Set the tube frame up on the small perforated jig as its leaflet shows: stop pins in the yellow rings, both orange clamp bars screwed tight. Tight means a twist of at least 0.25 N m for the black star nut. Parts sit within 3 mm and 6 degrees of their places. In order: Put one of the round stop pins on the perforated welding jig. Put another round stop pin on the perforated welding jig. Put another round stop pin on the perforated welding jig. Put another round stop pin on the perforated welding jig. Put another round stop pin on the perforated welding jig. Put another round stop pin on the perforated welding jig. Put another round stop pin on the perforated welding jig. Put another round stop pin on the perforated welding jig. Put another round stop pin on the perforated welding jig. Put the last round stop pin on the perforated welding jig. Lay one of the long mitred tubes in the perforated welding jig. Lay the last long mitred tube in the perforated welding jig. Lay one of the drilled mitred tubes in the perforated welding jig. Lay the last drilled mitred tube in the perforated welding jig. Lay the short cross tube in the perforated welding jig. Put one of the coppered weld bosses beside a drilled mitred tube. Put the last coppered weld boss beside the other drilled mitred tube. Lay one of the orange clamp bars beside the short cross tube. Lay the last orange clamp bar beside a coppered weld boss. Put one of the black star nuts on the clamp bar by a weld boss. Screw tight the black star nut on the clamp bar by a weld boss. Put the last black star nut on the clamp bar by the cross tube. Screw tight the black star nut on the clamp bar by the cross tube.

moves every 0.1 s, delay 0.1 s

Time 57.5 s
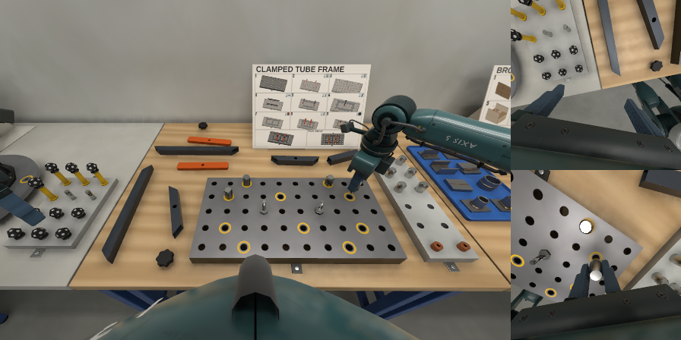C545 R570606340500600501572500569023e618548282 L393577302500600500590500456110e366538233 E500545

R500502500
hold
hold
hold
R501502499499500500500
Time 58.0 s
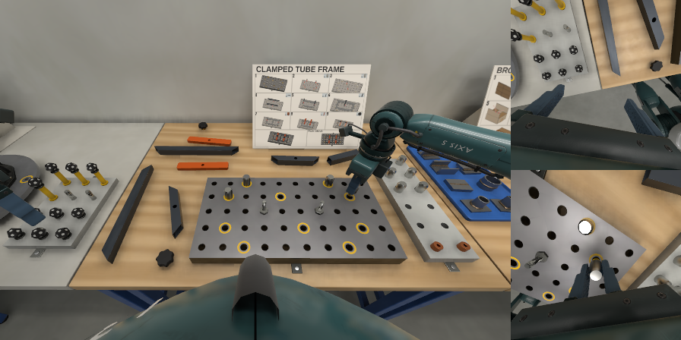C545 R570608339500600501572500569023e618549282 L393577302500600500590500456110e366538233 E500545

R501505499
R500506499
R500506500
R500507500
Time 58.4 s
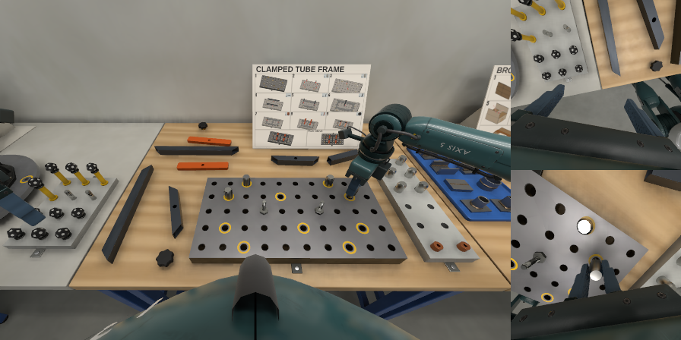C545 R570610339500600500572500569023e618549282 L393577302500600500590500456110e366538233 E500545

R500509500
R500510500
R499509500
R500505500
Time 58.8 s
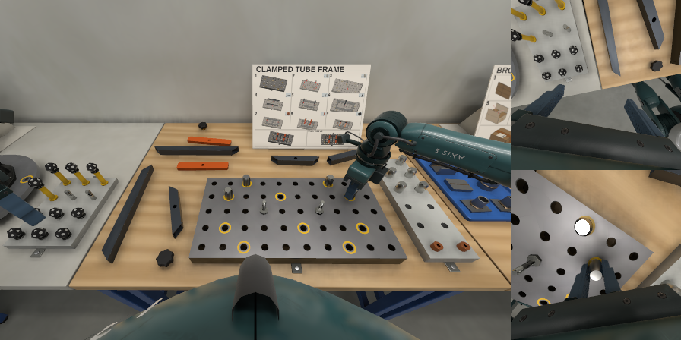C545 R570614339500600500572500569023e618551282 L393577302500600500590500456110e366538233 E500545

R500502500
hold
hold
R500502500499500500519
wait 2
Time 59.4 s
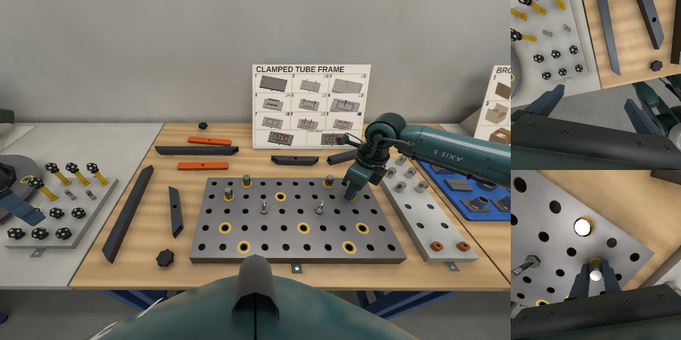C545 R570615339500600500572500569024e618551283 L393577302500600500590500456110e366538234 E500545

hold
hold
hold
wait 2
R500492500
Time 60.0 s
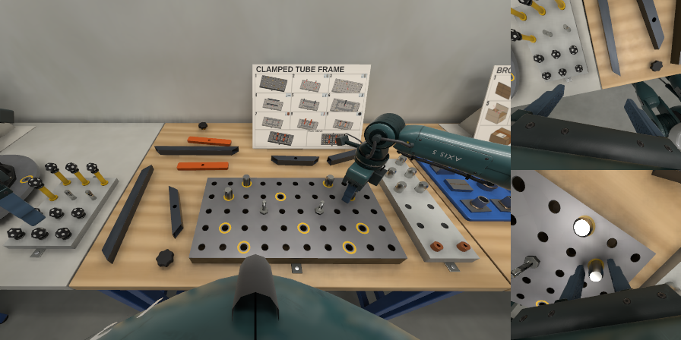C545 R570615339500600499572501569042e618551283 L393577302500600500590500456110e366538233 E500545

R501484500
R509475502
R520470504
R535476508
